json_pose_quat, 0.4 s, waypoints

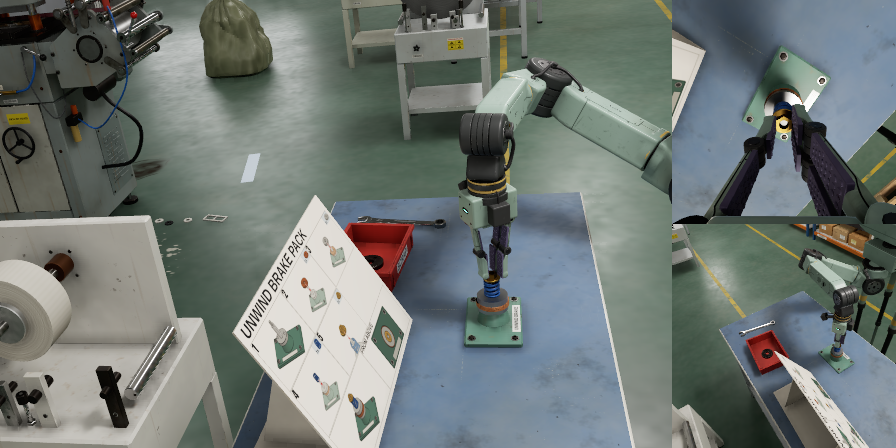R 598 218 121, 0 0 -100, -82 -57 0, 16. Base. Camera 452 1423 830, 29 -85 -44, -96 -26 -13
{"arm": {"position": [0.598, 0.218, 0.121], "rotation": [0.001, 0.887, -0.462, 0.001], "gripper": 0.016}, "base": [0.000, 0.000, 0.000]}

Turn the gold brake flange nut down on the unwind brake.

{"arm": {"position": [0.599, 0.218, 0.121], "rotation": [0.001, 0.887, -0.461, 0.001], "gripper": 0.026}}
